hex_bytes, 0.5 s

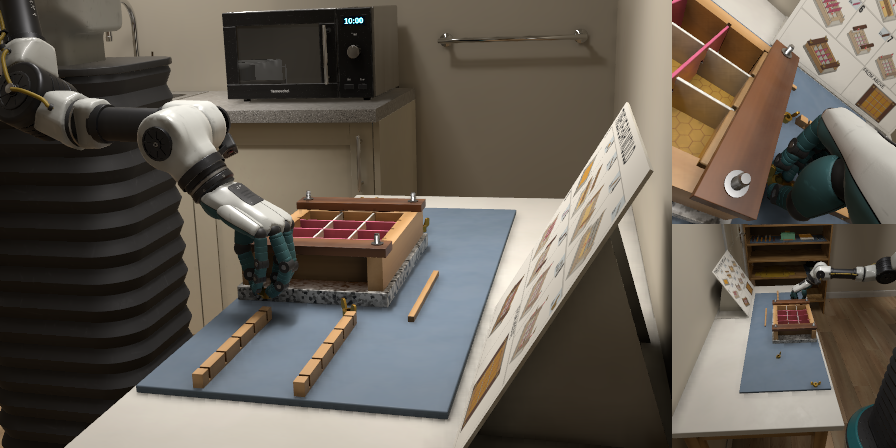R -98 342 1066, 5 100 -3, 93 -5 -36, 7, tips 13 30 125, 22 52 126, 4 53 124, -12 64 121, -28 50 109. Base. Camera 387, -1 24 97, 100 4 0

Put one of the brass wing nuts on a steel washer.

7FC8224B2800800800FFF80D7DD80C80180C7FD800800800800800800800800800800800800
